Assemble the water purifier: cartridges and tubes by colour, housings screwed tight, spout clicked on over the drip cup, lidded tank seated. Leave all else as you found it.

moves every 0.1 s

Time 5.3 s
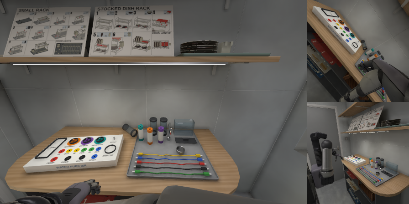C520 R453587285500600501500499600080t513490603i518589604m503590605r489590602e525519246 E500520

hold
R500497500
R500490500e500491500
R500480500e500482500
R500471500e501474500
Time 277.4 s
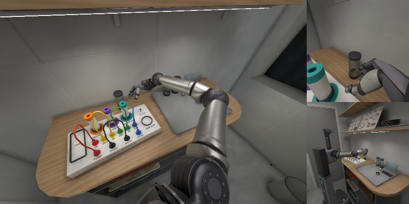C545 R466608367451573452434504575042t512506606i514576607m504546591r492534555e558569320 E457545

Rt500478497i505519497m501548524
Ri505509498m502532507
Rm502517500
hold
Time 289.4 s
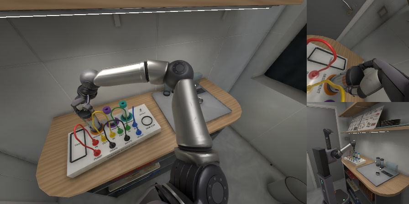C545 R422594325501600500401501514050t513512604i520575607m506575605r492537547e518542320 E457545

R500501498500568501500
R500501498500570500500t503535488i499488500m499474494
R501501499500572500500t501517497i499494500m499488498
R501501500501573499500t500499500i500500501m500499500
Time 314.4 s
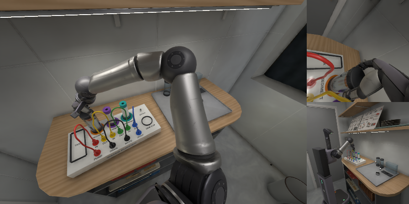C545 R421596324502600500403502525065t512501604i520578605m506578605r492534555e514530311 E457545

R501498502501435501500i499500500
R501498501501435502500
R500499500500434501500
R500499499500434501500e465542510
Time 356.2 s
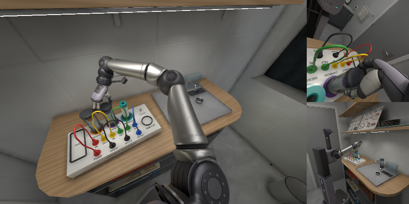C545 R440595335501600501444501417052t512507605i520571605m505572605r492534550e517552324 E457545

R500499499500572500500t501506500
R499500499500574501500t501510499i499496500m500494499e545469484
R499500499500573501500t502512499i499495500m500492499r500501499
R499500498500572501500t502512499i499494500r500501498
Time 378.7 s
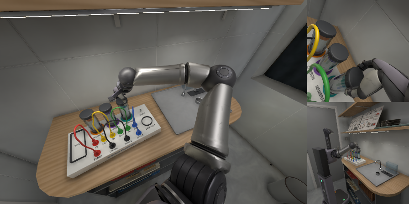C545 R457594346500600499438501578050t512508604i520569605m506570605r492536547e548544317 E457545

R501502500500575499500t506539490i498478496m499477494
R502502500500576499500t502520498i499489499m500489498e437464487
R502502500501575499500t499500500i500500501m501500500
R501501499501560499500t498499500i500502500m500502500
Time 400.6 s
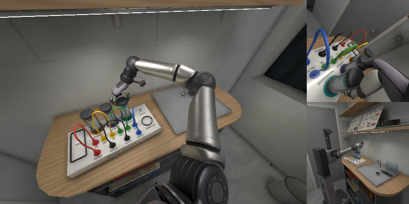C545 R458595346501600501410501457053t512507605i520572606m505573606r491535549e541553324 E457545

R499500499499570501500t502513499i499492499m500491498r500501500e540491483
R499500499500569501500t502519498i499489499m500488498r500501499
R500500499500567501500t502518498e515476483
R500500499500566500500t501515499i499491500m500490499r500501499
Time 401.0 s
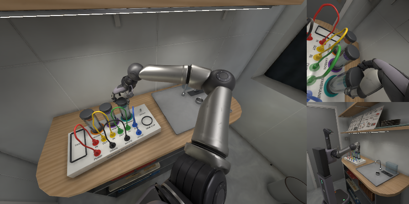C545 R458596346501600500405501531051t513508605i520571605m505573605r491536548e551549318 E457545

R500500499500567500500t501510499i499494500m500492499r500501499e486458482
R501500499500568500500t501507500i499495500m500493500r500500499
R502501500501570500500t501506500i499495500m500494500
R502500500501570499500r500499500e446458481
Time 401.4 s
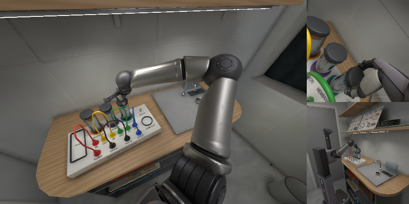C545 R458596346500600499451501587052t513508605i521572605m505573606r491536547e544535312 E457545

R502501500501571498500t501504500i499495500m500494499
R502500500501571498500t499501500i500498500m500498500
R502500499501566499500t498499500i500501500m500501500r500501500e438485487
Rt498498500i500503500m500503500
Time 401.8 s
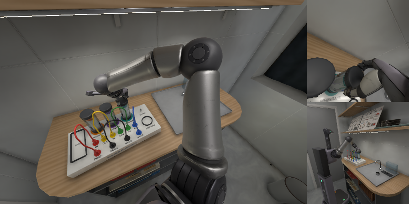C545 R458596346500600499524501597055t512506605i521573605m505573606r491536547e525525307 E457545

R501499498501516499500t499498500i499504500m500505500
R500499499501480500500t500496500i500504500m500505500
R500499499501453500500t500496500i499503500m500503500r500499504e543509509
R500499498500436501500
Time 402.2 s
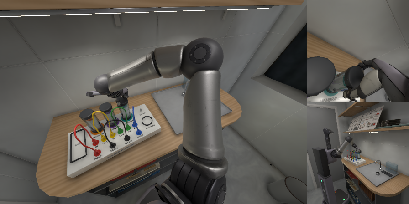C545 R458596346500600500505500600063t512502605i520577605m505578606r491536549e525525307 E457545

R500499498500429501500r500499504
R499499498501428501500r500499504e562539518
R498499498501429501500r500499504e554548520
R498499498502430501500r500499503
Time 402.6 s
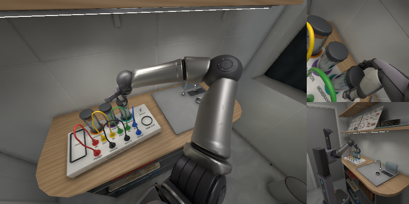C545 R458596345501600499433501574064t512501605i520578605m505578606r492534554e545536313 E457545

R499498499502432501500
R500498501502433501500
R500498501501433501500
R500499500501431501500
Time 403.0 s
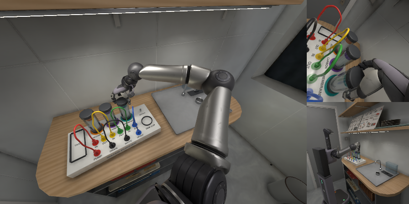C545 R458596346502600500400502510064t512501605i520578605m505578606r492534555e550549318 E457545

R500499500500429502500
R499499499500427502500t500504500i500496500m500495500e458514518
R499499498500427502500
R498499498500440502500i500496500
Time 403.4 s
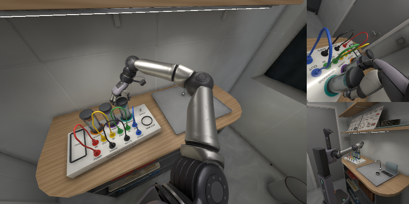C545 R458596346501600500423501436058t512504605i520575605m505575606r492534555e539554324 E457545

R499499498t500503500i500496500m500501500
Rt500503500i500496500
Rt500504500i500496500
Rt500501500i500499500m500499500
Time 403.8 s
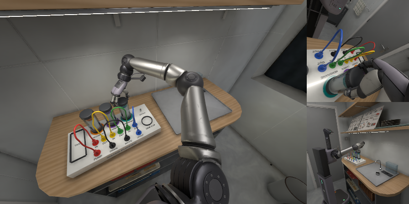C545 R458596346500600500439500421055t512506605i520572605m505576606r492534555e531554325 E457545

Rt501517499i500491500m500490499r500500499
Rt502533493i499483498m500482496r500500497
Rt504542488i498478497m500480495
Ri498479496
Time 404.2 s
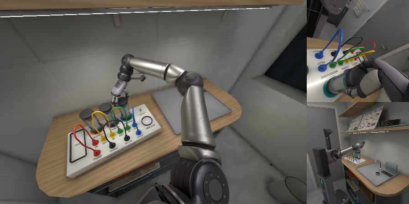C545 R458596346500600500439500421050t512509605i520571605m506572605r492534552e531554325 E457545

Rt504542486i498476495m499478494r500500498
R499500498r500500498
Rr500500498
hold
R499500499m500479495r500501498
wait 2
R499500499500503500500r500501498
R499500499500519500500
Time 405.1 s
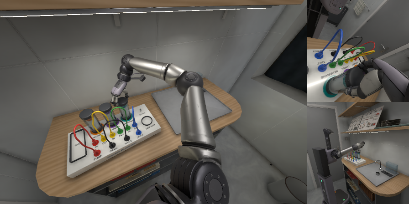C545 R458596346500600500439500421050t513508605i521570605m505571605r492535548e531554325 E457545

R499501499500538500500
R499501499500553500500
R500501499499559500500e546498488
R499501499499561500500
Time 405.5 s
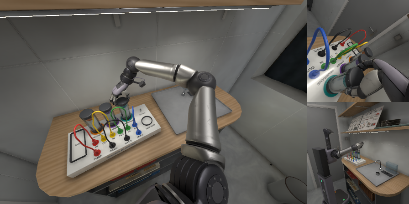C545 R458596346501600501409501458050t512508605i521570605m505572605r492536547e542553323 E457545

R499500499499562501500
R499500499500562501500
R499500499500560501500e512477484
R500500499500551501500
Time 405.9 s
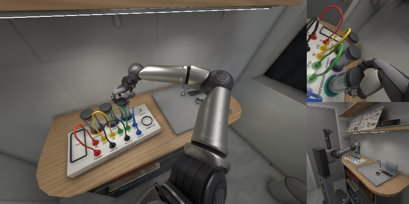C545 R458596346501600500403501524049t512509605i521570605m505572605r492536547e551548318 E457545

R500500500500541501500
R500500500500533501500
R500500500499529500500
R501499500500528500500
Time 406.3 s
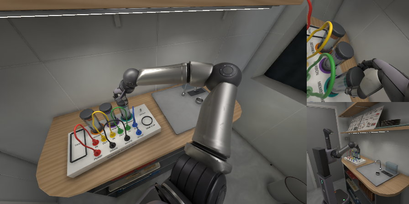C545 R458596346500600500421500561049t512509605i521570605m505572605r492536547e549541315 E457545

R501499500500528500500e486481493
R501500500500528500500
R501500500500528500500
R501500500500528500500
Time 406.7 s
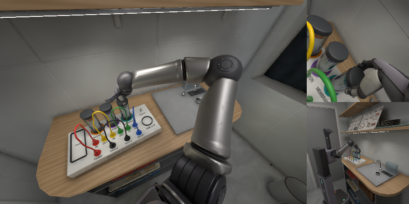C545 R458596346500600500443500582049t512509605i521570605m505572605r492536547e544535312 E457545

R501500500500528499500
R501500500500528499500
R502500499500528499500e477487494
R502500499500528500500
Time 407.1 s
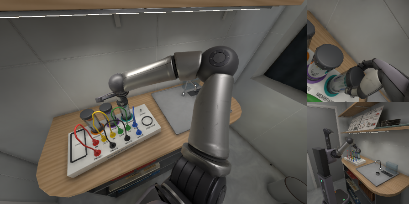C545 R458596346500600500469500595049t513509605i521570605m505572605r492536547e537529310 E457545

R502500500500528500500
R502499500500528500500
R502499499500528499500t506542486i496476495
R503499499500528499500
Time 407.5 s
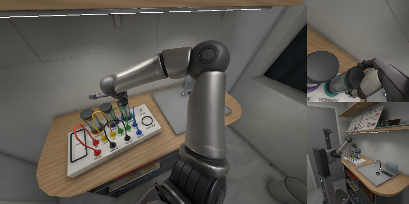C545 R458596346499600500498500600049t511509604i522570605m506572605r492536547e529526308 E457545

R503499499500527499500e475496496
R503499499500523499500
R503499499500518499500
R504499499500514499500t509542486
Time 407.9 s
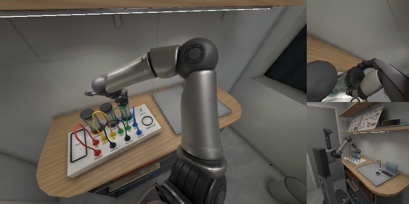C545 R458596346500600500523500597049t508509604i522569605m506572605r492536547e523525307 E457545

R504499499500512499500
R505499499500512500500t513542486
R502499499500499500500
R502499499500497500500t516542486
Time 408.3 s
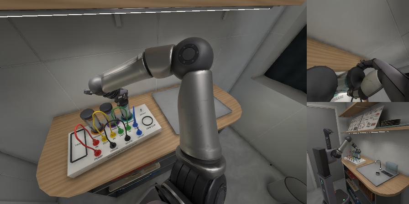C545 R458596346500600500531500595048t506509604i523568605m507572605r492536547e521525306 E457545

hold
Rt517542485
hold
Rt514537490i495480496m499482496
R502498499500502500500t506517498i497492499m499492499
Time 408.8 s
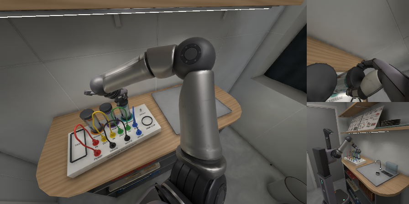C545 R457596346499600500525500597049t508509604i522569605m507571605r492536547e521525306 E457545

R503498499500501500500t499500500i500501500m500501500
R503498498500499499500t500499500i500502500m500502500
R504498498500498499500t501498500i500503500m500503500
R503498498499497499500t500498500i500504500m500504500
